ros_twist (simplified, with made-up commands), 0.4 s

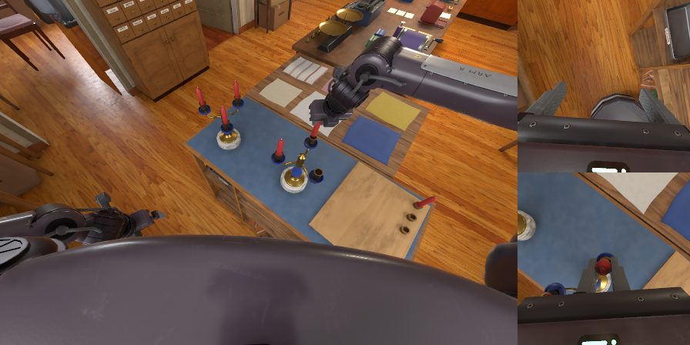R 594 -162 1067, 42 5 -91, 12 -99 0, 19. L 233 394 923, 25 18 -95, 57 -82 -1, 110. Base. Camera 120 7 1538, 48 4 -88, 8 -100 0

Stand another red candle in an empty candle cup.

right_twist: {linear: {x: -0.001, y: -0.003, z: -0.012}, angular: {x: 0.00, y: 0.00, z: 0.00}}
right_gripper: {position: 0.015}
left_twist: {linear: {x: 0.000, y: 0.000, z: 0.000}, angular: {x: 0.00, y: 0.00, z: 0.00}}
left_gripper: {position: 0.110}
cmd_vel: {linear: {x: 0.000, y: 0.000}, angular: {z: 0.000}}
